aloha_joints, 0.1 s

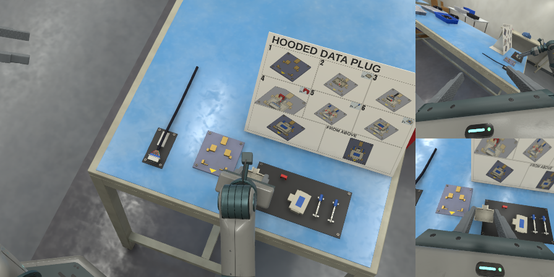R joints 31 38 -18 119 -137 91 18, 659 -287 810, 59 19 -79, 31 -95 0, 55. L joints 3 45 29 122 -86 76 -1, 532 377 937, 64 -67 -38, -53 -74 43, 128. Torso joints 587. Base. Camera 140 -539 2102, 36 28 -89, 62 -78 1
[0.046, 0.783, 0.512, 2.134, -1.498, 1.328, -0.011, 1.00, 0.546, 0.663, -0.321, 2.069, -2.391, 1.595, 0.306, 0.43, 0.587, 0.000, 0.000, 0.000]

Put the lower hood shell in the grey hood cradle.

[0.046, 0.783, 0.513, 2.134, -1.497, 1.328, -0.011, 1.00, 0.606, 0.554, -0.416, 2.108, -2.486, 1.683, 0.394, 0.34, 0.587, 0.000, 0.000, 0.000]
